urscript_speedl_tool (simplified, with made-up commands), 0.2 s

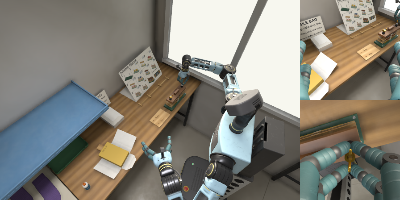R 252 1072 1035, -1 100 0, 81 1 59, 0, tips 19 -6 130, 19 8 130, -19 6 130, -19 -8 130. L 22 828 382, -23 33 92, 97 1 24, 112, tips 19 66 131, 19 -66 131, -19 -66 131, -19 66 131. Base. Camera 1231, -1 78 62, 100 1 0

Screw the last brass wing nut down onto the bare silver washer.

right: speedl(in_tool([-0.004, -0.001, 0.019, 0.00, 0.00, 0.00]), a=5)
right: rq_move(255)
right: set_thumb([0.000, 0.000, 0.000])
right: set_index([0.000, 0.000, 0.000])
right: set_middle([0.000, 0.000, 0.000])
right: set_ring([0.000, 0.000, 0.000])
left: speedl(in_tool([0.000, 0.000, 0.000, 0.00, 0.00, 0.00]), a=5)
left: rq_move(0)
left: set_thumb([0.000, 0.000, 0.000])
left: set_index([0.000, 0.000, 0.000])
left: set_middle([0.000, 0.000, 0.000])
left: set_ring([0.000, 0.000, 0.000])
set_base([0.000, 0.000, 0.00])
